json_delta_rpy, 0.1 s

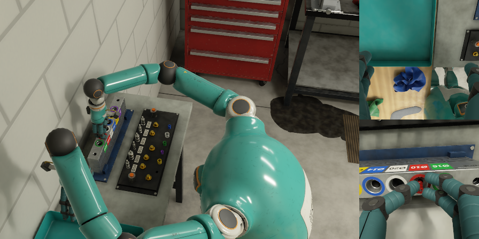R 587 -136 123, 0 2 -100, -6 100 2, 4, tips 0 -8 144, 12 16 146, -12 11 145. L 469 257 335, 0 0 -100, 0 -100 0, 126, tips 0 75 145, 12 -74 147, -12 -74 147. Base. Camera 42 757 1305, 17 -65 -74, -97 -24 -1

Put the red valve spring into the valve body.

{"right": {"position": {"x": 0.2, "y": -0.1, "z": -2.4}, "grip": 0.00}}
